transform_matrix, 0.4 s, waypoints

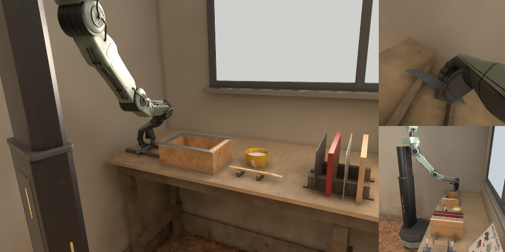R 544 383 33, -5 2 -100, -23 97 3, 35, tips 19 29 148, 31 84 150, 9 83 150, -13 48 80. Base. Camera -381 -963 580, 66 70 -27, 72 -69 -6
matrix: -0.973 -0.227 -0.048 0.544 -0.229 0.973 0.017 0.383 0.042 0.028 -0.999 0.033; gripper: 0.035; thumb: 0.019 0.029 0.148; index: 0.031 0.084 0.150; middle: 0.009 0.083 0.150; ring: -0.013 0.048 0.080
base: 0.000 0.000 0.000

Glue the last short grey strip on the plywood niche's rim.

matrix: -0.973 -0.224 -0.050 0.544 -0.226 0.974 0.022 0.383 0.044 0.032 -0.999 0.031; gripper: 0.024; thumb: 0.019 0.035 0.148; index: 0.031 0.078 0.150; middle: 0.009 0.077 0.150; ring: -0.013 0.048 0.081
base: 0.000 0.000 0.001
